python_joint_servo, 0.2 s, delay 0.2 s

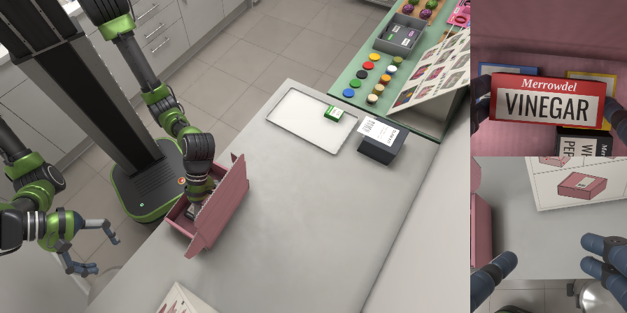R joints -1 36 105 56 -113 92, 664 -102 214, 49 22 -84, 38 -92 -2, 56, tips 0 -37 145, 12 36 146, -12 36 146. L joints 1 22 100 30 -90 116, 657 190 47, 27 12 -96, 41 -91 -1, 91, tips 0 54 145, 12 -55 147, -12 -55 147. Torso joints 556. Base. Camera 961 151 844, -46 21 -87, 55 83 -9
right.servo_j([-0.010, 0.620, 1.826, 0.975, -1.977, 1.612])
right.gripper.move(0.056)
right.move_thumb(0.000, -0.037, 0.145)
right.move_index(0.012, 0.036, 0.146)
right.move_middle(-0.012, 0.036, 0.146)
left.servo_j([0.012, 0.381, 1.746, 0.521, -1.566, 2.016])
left.gripper.move(0.091)
left.move_thumb(0.000, 0.054, 0.145)
left.move_index(0.012, -0.055, 0.147)
left.move_middle(-0.012, -0.055, 0.147)
torso.move(0.556)
base.move(0.000, 0.000, 0.000)

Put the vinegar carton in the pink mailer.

right.gripper.move(0.055)
right.move_index(0.012, 0.037, 0.146)
right.move_middle(-0.012, 0.036, 0.147)
left.gripper.move(0.110)
left.move_thumb(0.000, 0.065, 0.145)
left.move_index(0.012, -0.063, 0.147)
left.move_middle(-0.012, -0.064, 0.147)
